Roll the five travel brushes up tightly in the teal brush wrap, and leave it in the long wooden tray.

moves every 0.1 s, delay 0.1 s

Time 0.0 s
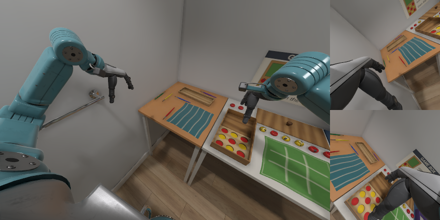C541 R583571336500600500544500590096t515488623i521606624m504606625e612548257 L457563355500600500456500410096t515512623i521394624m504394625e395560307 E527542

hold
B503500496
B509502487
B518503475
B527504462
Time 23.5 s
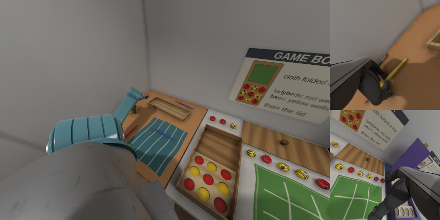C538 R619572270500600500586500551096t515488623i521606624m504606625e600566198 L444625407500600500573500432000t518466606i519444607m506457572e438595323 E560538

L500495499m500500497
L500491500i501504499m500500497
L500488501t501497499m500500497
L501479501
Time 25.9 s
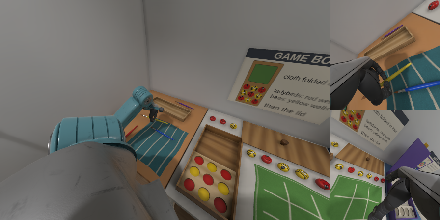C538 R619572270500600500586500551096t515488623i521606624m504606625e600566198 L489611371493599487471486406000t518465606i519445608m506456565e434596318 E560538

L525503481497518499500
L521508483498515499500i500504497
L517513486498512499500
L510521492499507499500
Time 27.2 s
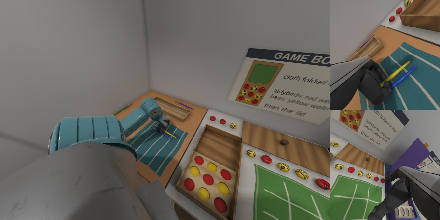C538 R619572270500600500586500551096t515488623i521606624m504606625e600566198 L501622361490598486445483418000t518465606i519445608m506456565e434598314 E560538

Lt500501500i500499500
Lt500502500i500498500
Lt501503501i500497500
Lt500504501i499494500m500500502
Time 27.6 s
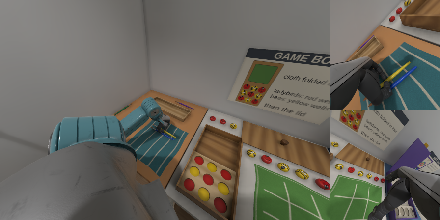C538 R619572270500600500586500551096t515488623i521606624m504606625e600566198 L501622361490598486445483418002t518467606i519444608m506456565e434598314 E560538

Lt500507501i499491500m500501505
Lt499505500m500500506
Lt499502499m500500506
Lm500500504
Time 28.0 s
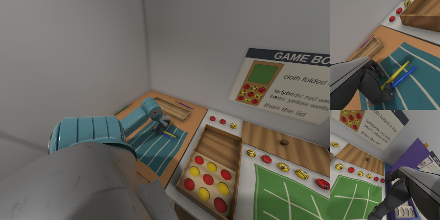C538 R619572270500600500586500551096t515488623i521606624m504606625e600566198 L501622361490598486445483418013t518473607i518435608m506456570e434598314 E560538

L500498500m500500503
L500495500
L498486500
L495474499
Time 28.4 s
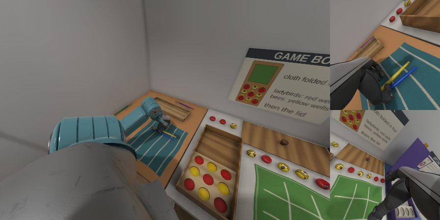C538 R619572270500600500586500551096t515488623i521606624m504606625e600566198 L501621361490598486445483418013t517473606i518434608m506456574e434597315 E560538

L490472499500504499500
L486481498501511498500
L482492497501516497500
L479497496501518496500
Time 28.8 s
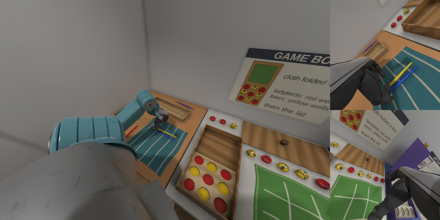C538 R619572270500600500586500551096t515488623i521606624m504606625e600566198 L496611361491599488437485424013t517473606i518434608m506456574e430595315 E560538

L477499497501519496500
L476500497501519496500
L475500497501519496500
L475500496501519495500
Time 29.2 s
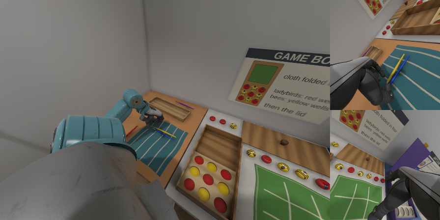C538 R619572270500600500586500551096t515488623i521606624m504606625e600566198 L486611359494599491418490444013t517473606i518434608m506456574e423593306 E560538

L475500496501519496500
L475500496502518496500
L475500497502518496500
L475501497501519496500
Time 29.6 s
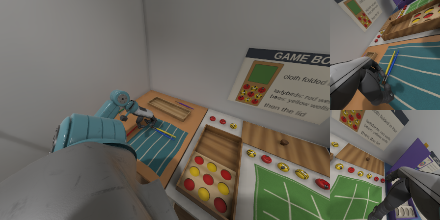C538 R619572270500600500586500551096t515488623i521606624m504606625e600566198 L476611358499600495405498468013t517473606i518434608m506456574e419591300 E560538

L475501497501519496500
L475500496501519496500
L474500496501519496500
L475500497501519496500e488486502
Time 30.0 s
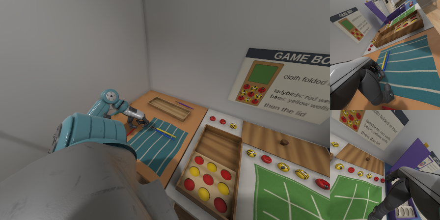C538 R619572270500600500586500551096t515488623i521606624m504606625e600566198 L466611356504600496400504495013t517473606i518434608m506456574e416589299 E560538

L476501497501519497500e486482503
L478502497502519497500e485478504
L479504498502517496500e487480504
L481508498501515497500e491485504
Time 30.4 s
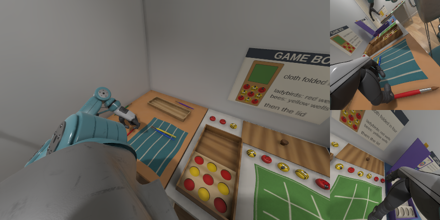C538 R619572270500600500586500551096t515488623i521606624m504606625e600566198 L456611355509600496403510522013t517473606i518434608m506456574e410581300 E560538

L485515498500511498500e493488502
L491522499e495492499
L495522499
L498514499
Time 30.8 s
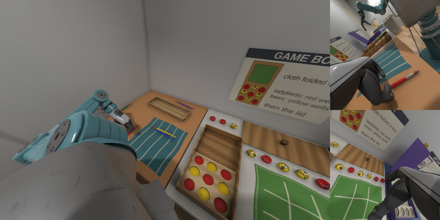C538 R619572270500600500586500551096t515488623i521606624m504606625e601566198 L451618354512599495407513534013t517473606i518434608m506456574e408578301 E560538

L500506500
hold
hold
hold
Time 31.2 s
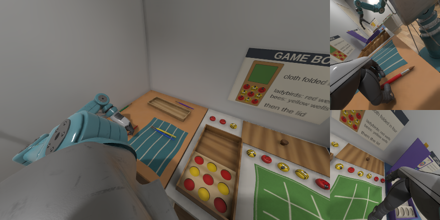C538 R619572270500600500586500551096t515488623i521606624m504606625e600566198 L450621354511599495407512534013t517473606i518434608m506456574e408578300 E560538

L500505500501501500500t500495500i500505500
L501510499
L501510499t501496500i501505500
L500507500t501498500i501506500
L500504500t500498500
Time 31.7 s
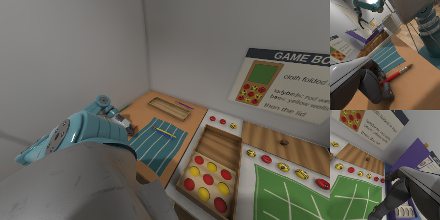C538 R619572270500600500586500551096t515488623i521606624m504606625e600566198 L451624354511599496407512535005t518468607i518439608m506456574e409579300 E560538

Lt500498500i500506500
Lt500497500i500506499
Lt500501500i500501499
Lt501499499i501502497m500500498
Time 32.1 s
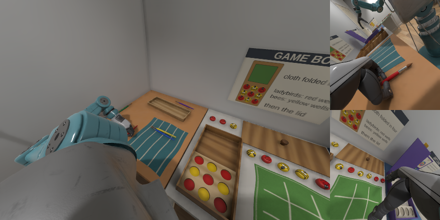C538 R619572270500600500586500551096t515488623i521606624m504606625e600566198 L451625354511599496407512535001t517466606i518444609m506456574e409579300 E560538

Lm500500497
Lt501497499i501504498m500500497
L500500500i500504499m500500497
L500497500t500498500m500500497
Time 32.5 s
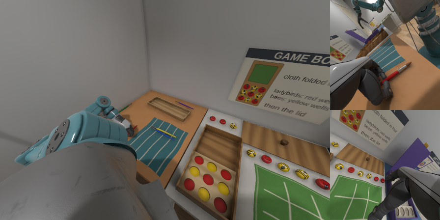C538 R619572270500600500586500551096t515488623i521606624m504606625e600566198 L451625354511599496407512535000t518465605i519444608m506456570e409579300 E560538

L500493500m500500497
L500491500m500500497
L500488500
L501478500t500498498m500500497
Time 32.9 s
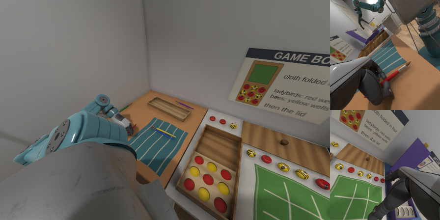C538 R619572270500600500586500551096t515488623i521606624m504606625e600566198 L451621354511599496407512535000t518466606i519445608m507456567e408578300 E560538

L503468501499499500500
L510472502499494501500
L516483503499488503500
L521492503499484504500
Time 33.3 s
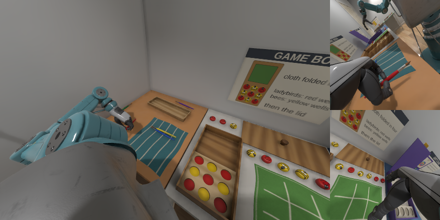C538 R619572270500600500586500551096t515488623i521606624m504606625e600566198 L454611355509599496404510527000t518465606i519445608m507456565e407576301 E560538

L524497504499482504500
L526500505498481504500
L527501505498481504500
L527501505499481504500
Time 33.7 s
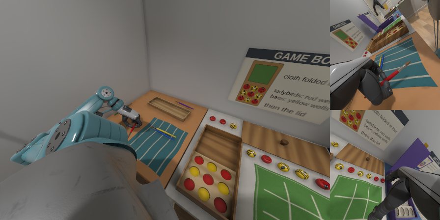C538 R619572270500600500586500551096t515488623i521606624m504606625e600566198 L465610357504600495400504500000t518465606i519445608m507456565e408577301 E560538

L527501505499480504500
L526500505499480504500
L526500505499481503500
L527500505499481503500
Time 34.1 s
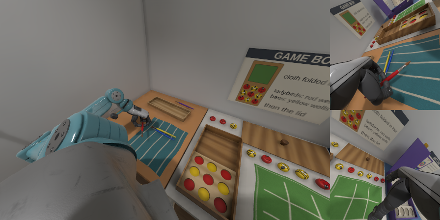C538 R619572270500600500586500551096t515488623i521606624m504606625e600566198 L476610359499600494404497472000t518465606i519445608m507456565e409578304 E560538

L527501505499481504500
L526501505499480504500
L526501505499480504500
L526500505499481504500
